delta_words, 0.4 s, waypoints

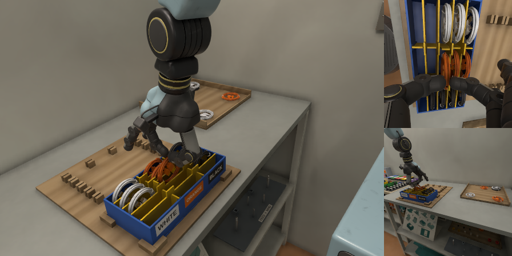R -72 355 508, -17 98 12, -79 -20 58, 4, tips 0 -15 158, 30 95 176, 0 12 160, -30 95 176. Base. Camera 1339, -3 49 87, 100 5 0

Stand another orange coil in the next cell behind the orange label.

R right 1 down 34 tipaway 0 close 4t500508496i500500500m500489493r500500500 B500500500
